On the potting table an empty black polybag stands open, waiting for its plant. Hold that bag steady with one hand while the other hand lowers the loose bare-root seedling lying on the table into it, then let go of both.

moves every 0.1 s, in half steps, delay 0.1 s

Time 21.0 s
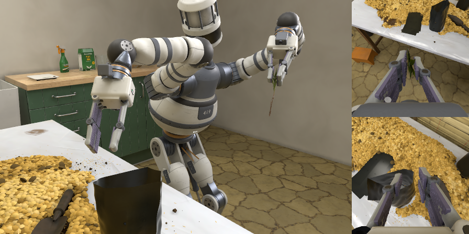C515 R463551396493571430401500510032e516513484 L570530470467565431410500544013e613515569

R493550485
R494546487500502500500
R496542488
R498534491
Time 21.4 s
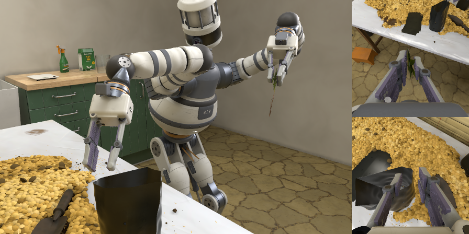C515 R462561394492571430401500511032e515518481 L570530470467565431410500544013e613515569

R498530491
R498522494e502520493
R499520496e502520493
R500514497e500508497
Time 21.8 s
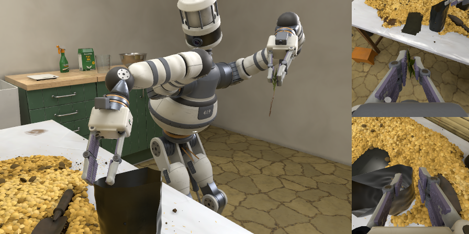C515 R461567392492571430401500511032e514522479 L570530470467564431410500544013e613515569

R500508497e499502498
hold
R499502498
hold
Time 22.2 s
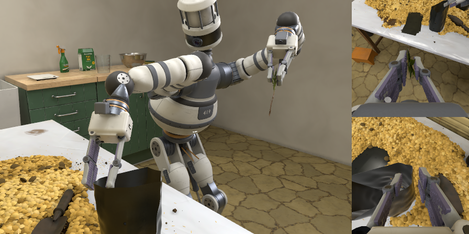C515 R461569391492571430401500511032e514523478 L569529470467564431410500544013e613515569

R500500500500502500468
hold
hold
hold
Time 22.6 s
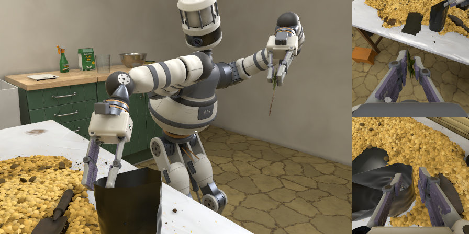C515 R461569391491571430401500512030e515523478 L570530470467564431410500544013e613515569

hold
hold
hold
hold
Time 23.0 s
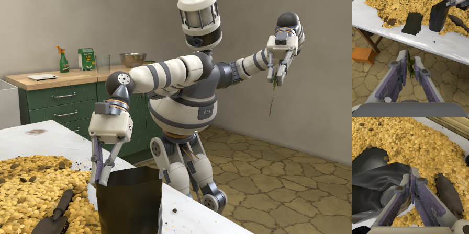C515 R461569391491571430401500512001e515523478 L570530470467564431410500544013e613515569

hold
hold
hold
hold
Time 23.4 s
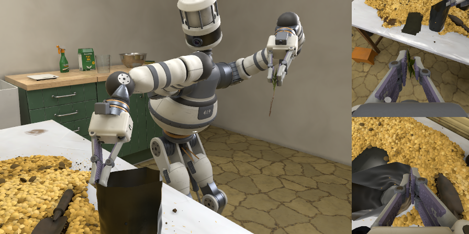C515 R461569391491571430401500512001e515523478 L570530470467565431410500544013e613515569

hold
hold
hold
Re508526494
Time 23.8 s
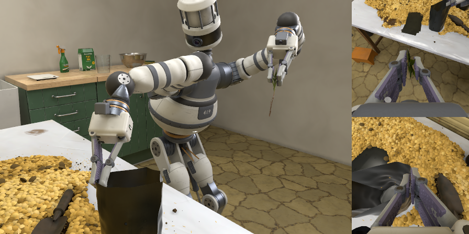C515 R461569391491571430401500512001e515523478 L570530470467565431410500544013e613515569

Re511552488 Le499500498
Re513568487
Re507574487
Re500568487
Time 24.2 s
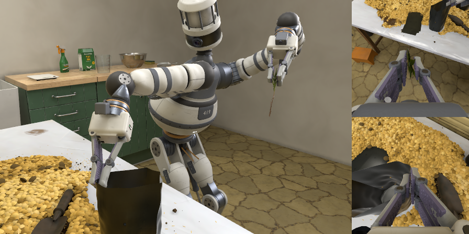C515 R461569391491571430401500512001e516531477 L570530470467565431410500544013e613515569

R506498501498496501500
R514490504498494501500
R523478510497490502500e515496509
R534470514498488504500e520492512
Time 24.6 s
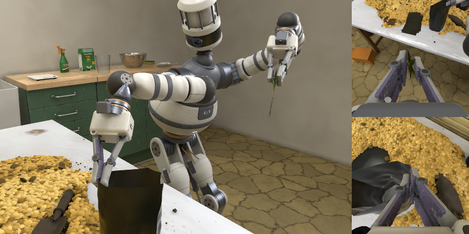C515 R462568392492570429401499510001e517539476 L570529470467565431410500544013e613515569

R542466518497484505500e526490517
R552466520498480507500e530486522
R563472524496476508500e538490529
R572480527495472509500e540494532
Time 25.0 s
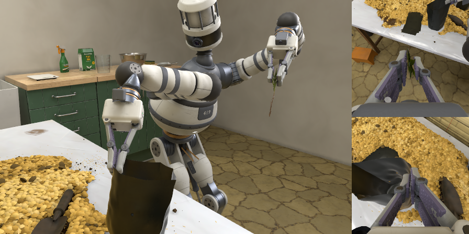C515 R471562395497569427400495500001e523538479 L570530470467565431410500544013e613515568

R585490533494468512500e548506538
R590494536494464512500e548508541
R595498537494464512500e548512544
R597500538494462512500e543510545
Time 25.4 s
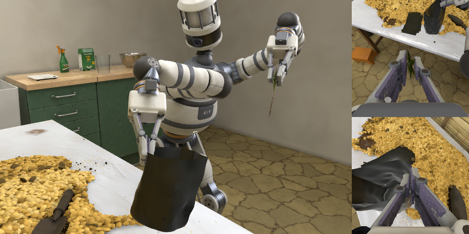C515 R486559401507566425403487479001e532538487 L570530470467565431410500544013e613515569

R598500537496462514500e544514549
R597500538494462512500e539510549
R597500538494462512500e536510548
R594500538494462512500e530530540
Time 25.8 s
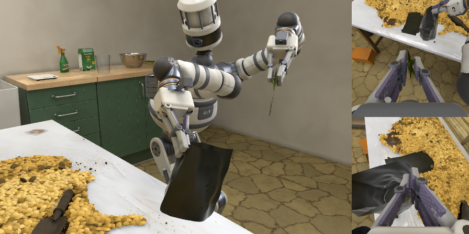C515 R506558409521563425413477456001e541541497 L570530470467565431410500544013e613515569

R594500538496464514500e518566526
R593500536494464512500e507590515
R594500538494464512500e499588511
R594502538494462512500e495574509
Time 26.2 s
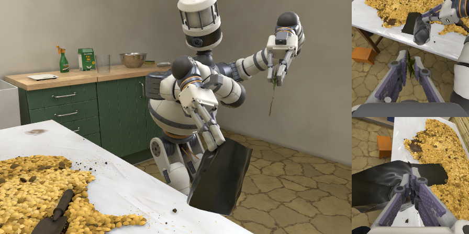C515 R525558417533563429429467438001e546552503 L570529470467565431410500544013e613515569

R594500538494462512500e493560511
R590502536495464509500e492548509
R583500534495466509500e493536508
R571502528496470508500e497526505
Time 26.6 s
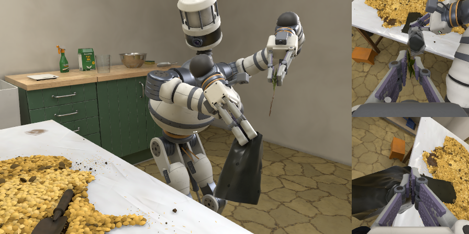C515 R543557425543563436449459425001e545565506 L570529470467564431410500544013e613515569

R552500520497478505500e497516502
R531500514498486504500e498510501
R515500506
hold
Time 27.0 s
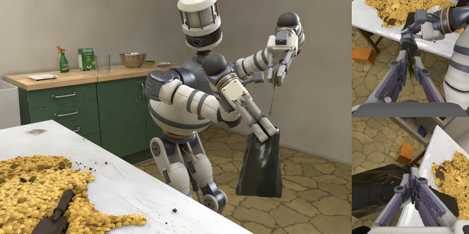C515 R554557429550564441463454419001e544569507 L570529470467565431410500544013e613515569

hold
R500500500
hold
hold
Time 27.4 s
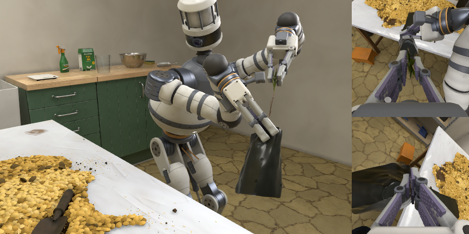C515 R555558430550564442464454419001e544569507 L570530470467565431410500544013e613515569

hold
hold
hold
hold
